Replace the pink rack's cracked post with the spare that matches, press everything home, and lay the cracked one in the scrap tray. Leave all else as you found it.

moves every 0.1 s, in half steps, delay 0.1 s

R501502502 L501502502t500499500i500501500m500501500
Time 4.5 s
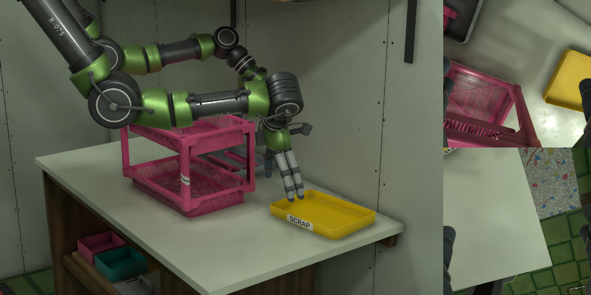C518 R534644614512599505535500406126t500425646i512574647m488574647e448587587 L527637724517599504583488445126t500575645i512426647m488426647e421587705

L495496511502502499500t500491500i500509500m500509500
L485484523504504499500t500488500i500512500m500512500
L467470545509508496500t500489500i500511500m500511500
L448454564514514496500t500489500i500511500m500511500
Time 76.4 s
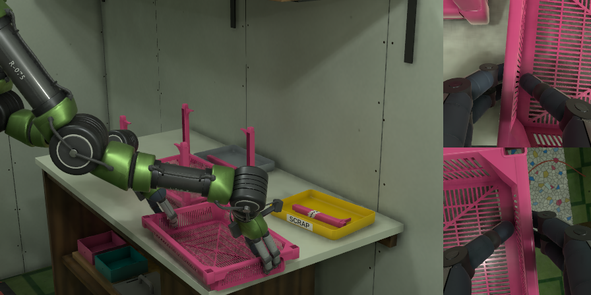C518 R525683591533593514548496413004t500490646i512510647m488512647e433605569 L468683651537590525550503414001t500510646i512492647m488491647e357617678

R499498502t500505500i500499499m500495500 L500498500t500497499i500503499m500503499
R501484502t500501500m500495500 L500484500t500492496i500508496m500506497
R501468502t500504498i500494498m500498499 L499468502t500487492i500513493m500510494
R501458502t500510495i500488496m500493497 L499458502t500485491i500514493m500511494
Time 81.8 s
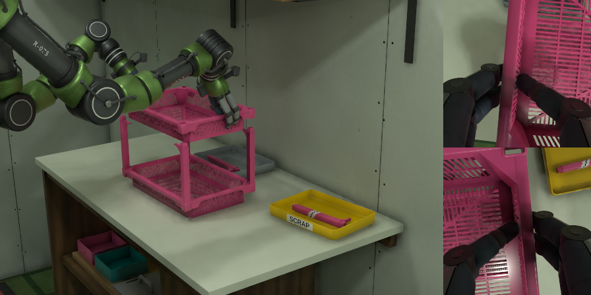C518 R505632691533593518558496418000t500494645i512508647m488508646e433594610 L442632744535589530560503420000t500507645i512492647m488493646e363617680

R499520502
hold
hold
hold
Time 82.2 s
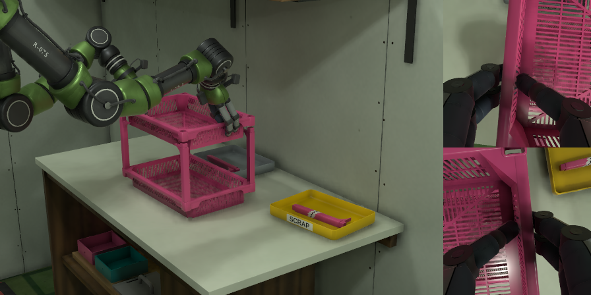C518 R505635691533593519558496418000t500494645i512508647m488508646e432594610 L442635744535589530560504420000t500507645i512492647m488493646e362617679

L502504501
R503502503 L504506501498500499500
R505506504499498502500 L504508499
R505506504 L504510499
hold
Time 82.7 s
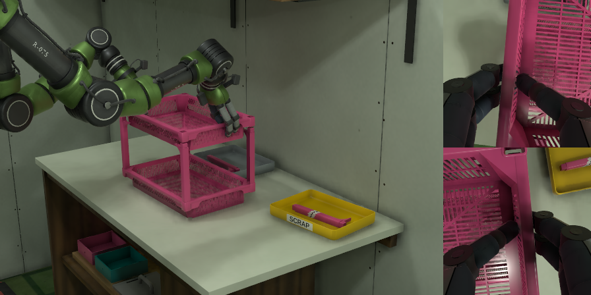C518 R505636691532593519558496419000t500494645i512508647m488508646e433593610 L442635744535589529560503420000t500507645i512492647m488493646e363617679

Lt500487494i500518491
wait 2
R500506500 L502508499
R500510500 L502512499
R500514500 L501516498
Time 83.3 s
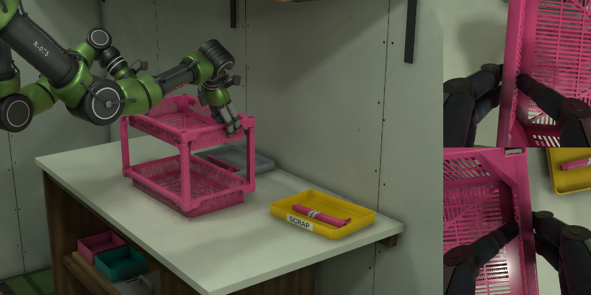C518 R505636691532593519558496419000t500494645i512508647m488508646e433593610 L442636744535589529560503420000t500507645i512492647m488493646e362617679

R500514500 L501516498
L502514499
R501508502
R501504502
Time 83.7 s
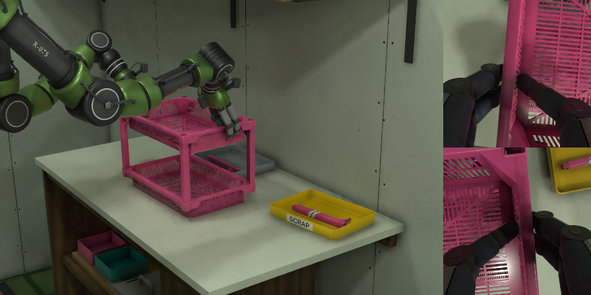C518 R505638691532593519558496419000t500494645i512508647m488508646e433594610 L442638743535589529560503420000t500507645i512492647m488493646e362617678

L502504501
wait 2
R499508502 L502508501
R500512500 L502514499
R500518500 L502518499
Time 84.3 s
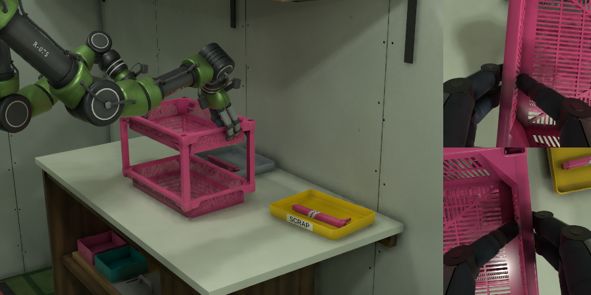C518 R505638691532593519558496419000t500494645i512508647m488508646e433594610 L442638744535589529560503420000t500507645i512492647m488493646e362617678

R502516501 L502520499
L502514499
R501508502 L502508501
hold
